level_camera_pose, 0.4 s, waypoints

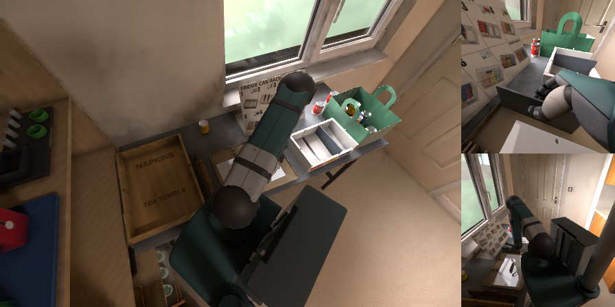R 247 869 607, -21 82 53, 93 0 37, 14, tips 16 34 123, 21 62 125, 4 63 125. Base. Head -52 58. Camera 1742, 0 85 53, 100 0 0
R562717402479582553593500537014t500500500i500500500m500500500 B500500500 E500500

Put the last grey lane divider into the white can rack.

R562717402479582553593500537005t500505501i500494501m500493500
